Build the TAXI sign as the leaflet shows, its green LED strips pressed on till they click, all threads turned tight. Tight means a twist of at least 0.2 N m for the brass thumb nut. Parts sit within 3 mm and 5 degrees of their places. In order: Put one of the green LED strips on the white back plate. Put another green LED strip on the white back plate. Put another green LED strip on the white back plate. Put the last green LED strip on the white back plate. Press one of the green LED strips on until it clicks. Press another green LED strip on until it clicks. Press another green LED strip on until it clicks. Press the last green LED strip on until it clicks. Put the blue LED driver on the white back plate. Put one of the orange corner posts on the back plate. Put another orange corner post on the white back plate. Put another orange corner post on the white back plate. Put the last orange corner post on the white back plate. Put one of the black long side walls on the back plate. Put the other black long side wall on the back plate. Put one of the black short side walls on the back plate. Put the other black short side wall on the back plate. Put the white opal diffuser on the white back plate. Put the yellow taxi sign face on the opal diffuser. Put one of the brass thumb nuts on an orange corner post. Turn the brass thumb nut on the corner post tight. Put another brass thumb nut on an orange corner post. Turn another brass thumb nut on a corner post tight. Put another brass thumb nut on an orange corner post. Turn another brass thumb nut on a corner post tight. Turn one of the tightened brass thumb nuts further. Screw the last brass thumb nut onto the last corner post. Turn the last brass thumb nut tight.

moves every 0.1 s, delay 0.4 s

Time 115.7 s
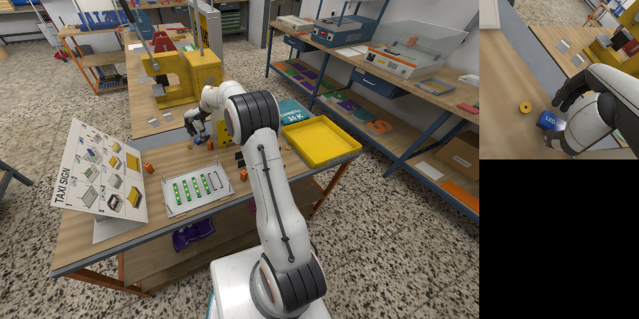C548 R442663436500600499424501565049t521530677i533600678m509600678r486557594l470556585e505558330 E483548

R500498499
hold
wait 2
R501507499
R501515499
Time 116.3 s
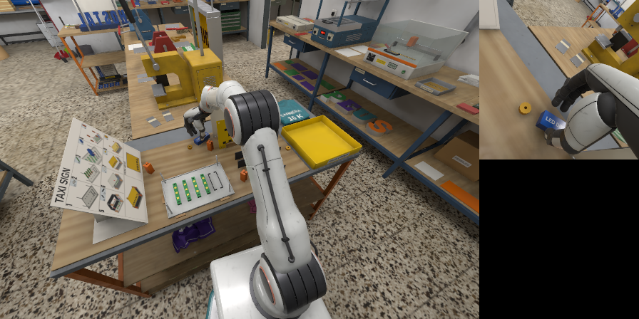C548 R441663436500600499424500565046t521533677i533600678m509600678r486557594l469555585e505558330 E483548

R501516499
R501510499
R501505499
hold
hold
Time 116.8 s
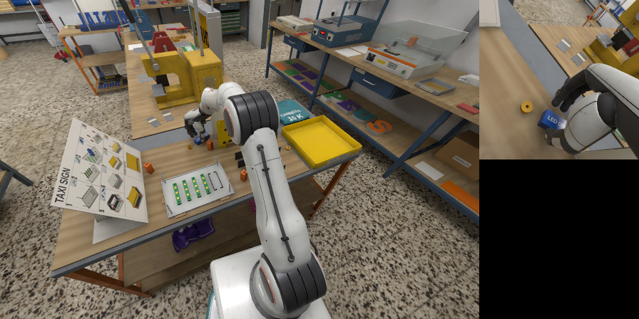C548 R441666436500600499424501565046t521533677i533600678m509600678r486557594l469555585e504559331 E483548

hold
Rt500505500i500494500m500495500
hold
Rt500505500i500494500m500495500
